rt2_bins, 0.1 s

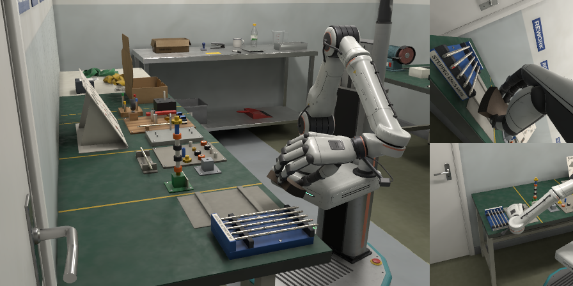R 469 277 94, 30 -64 -71, 86 -14 49, 44, tips 21 32 177, 30 98 178, 5 97 178, -18 90 173, -39 93 155. Base. Camera 1304 1077 600, -55 -77 -33, -81 58 0

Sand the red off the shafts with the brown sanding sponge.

0 129 132 128 132 125 128 200 128 128 128 128 128 128 128 128 128 128 128 128 128 128 128 128 128 128
